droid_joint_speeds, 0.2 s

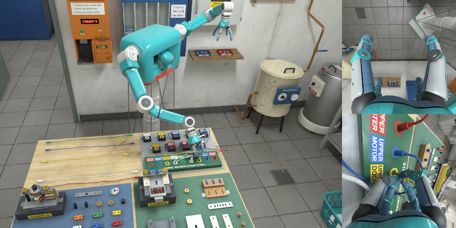R joints 42 27 -53 60 8 -56 130, 623 -304 64, 62 -28 -73, 8 -91 42, 1, tips 0 0 121, 12 0 122, 0 14 122, -7 0 125. L joints 65 96 -29 111 -64 116 -49, 327 425 533, 0 0 -100, 0 -100 0, 126, tips 0 73 123, 73 0 123, 0 -73 123, -73 0 123. Torso joints 660. Base. Camera 1132 -1393 1267, -45 66 -60, 81 59 4

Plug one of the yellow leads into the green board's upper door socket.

[0.01, -0.06, 0.00, -0.14, -0.01, 0.09, 0.00, 1.00, 0.000, 0.000, 0.000, 0.000, 0.000, 0.000, 0.000, 0.000, 0.000, 0.000, 0.000, 0.000, 0.00, 0.00, 0.00, 0.00, 0.00, 0.00, 0.00, 0.00, 0.000, 0.000, 0.000, 0.000, 0.000, 0.000, 0.000, 0.000, 0.000, 0.000, 0.000, 0.000, 0.000, 0.000, 0.000, 0.00]
